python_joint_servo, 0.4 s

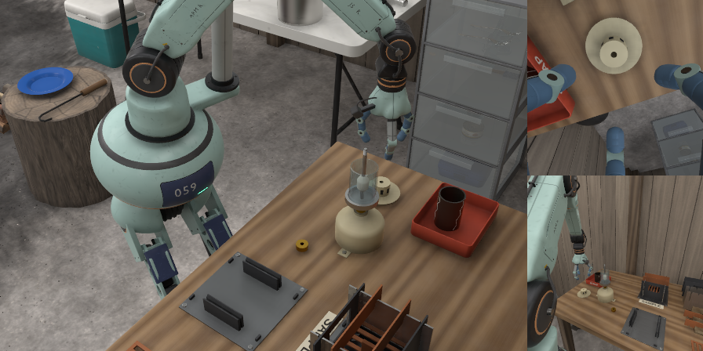R joints -47 29 100 -9 45 -91, 328 371 156, -1 0 -100, -81 58 1, 74, tips 0 -45 146, 39 23 147, -39 22 146. Torso joints 250. Base. Camera 1109 -491 989, -65 43 -63, 58 81 -4
arm.servo_j([-0.818, 0.506, 1.748, -0.156, 0.787, -1.597])
arm.gripper.move(0.074)
arm.move_thumb(0.000, -0.045, 0.146)
arm.move_index(0.039, 0.023, 0.147)
arm.move_middle(-0.039, 0.022, 0.146)
torso.move(0.250)
base.move(0.000, 0.000, 0.000)

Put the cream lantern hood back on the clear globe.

arm.servo_j([-0.801, 0.638, 1.769, -0.181, 0.627, -1.577])
arm.move_middle(-0.039, 0.023, 0.146)
